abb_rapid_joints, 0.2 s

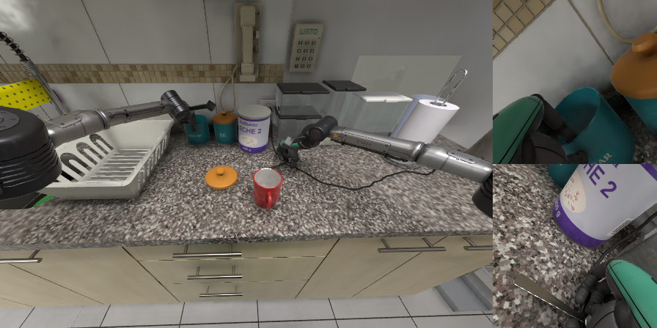R joints 93 44 -94 81 -103 47 -162, 640 -168 901, 0 -1 -100, 91 43 0, 10, tips 17 29 106, 18 65 108, 7 44 74, -10 41 66, -21 39 60. L joints 104 23 -110 52 59 -42 62, 788 205 982, 30 5 -95, -94 -18 -30, 0, tips 16 -39 124, 17 -52 125, 6 -45 63, -10 -43 56, -22 -42 51. Torso joints 244. Camera 145 -2 1307, 77 -2 -63, -3 -100 0
T_ROB_R: MoveAbsJ [92.9,43.6,-94.4,81.4,-103.2,46.6,-162.2], vmax, fine, tool0;
T_ROB_R: g_MoveTo 10.0;
T_ROB_R: Set_thumb [16.9,29.1,106.4];
T_ROB_R: Set_index [17.6,64.5,108.0];
T_ROB_R: Set_middle [6.5,43.7,74.1];
T_ROB_R: Set_ring [-9.9,40.7,65.8];
T_ROB_R: Set_little [-20.9,39.2,59.7];
T_ROB_L: MoveAbsJ [103.9,23.0,-110.2,51.6,59.5,-42.0,61.8], vmax, fine, tool0;
T_ROB_L: g_MoveTo 0.0;
T_ROB_L: Set_thumb [16.1,-38.8,123.7];
T_ROB_L: Set_index [16.6,-52.0,125.4];
T_ROB_L: Set_middle [6.3,-45.1,62.8];
T_ROB_L: Set_ring [-10.1,-43.5,55.8];
T_ROB_L: Set_little [-21.9,-41.7,50.8];
Set_torso [243.7];

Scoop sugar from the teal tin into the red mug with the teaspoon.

T_ROB_R: MoveAbsJ [92.3,43.4,-94.6,81.0,-103.5,46.0,-162.2], vmax, fine, tool0;
T_ROB_R: g_MoveTo 10.3;
T_ROB_R: Set_thumb [17.0,29.0,106.4];
T_ROB_R: Set_index [17.4,64.9,108.2];
T_ROB_R: Set_middle [6.5,43.9,73.7];
T_ROB_R: Set_ring [-9.9,40.7,65.7];
T_ROB_R: Set_little [-21.2,39.3,59.3];
T_ROB_L: MoveAbsJ [103.9,23.1,-110.2,51.8,59.3,-42.1,62.0], vmax, fine, tool0;
T_ROB_L: Set_thumb [20.0,-50.2,119.6];
T_ROB_L: Set_index [18.6,-42.0,121.4];
T_ROB_L: Set_middle [6.3,-45.1,62.7];
T_ROB_L: Set_ring [-10.2,-43.7,55.6];
T_ROB_L: Set_little [-21.2,-40.9,51.4];
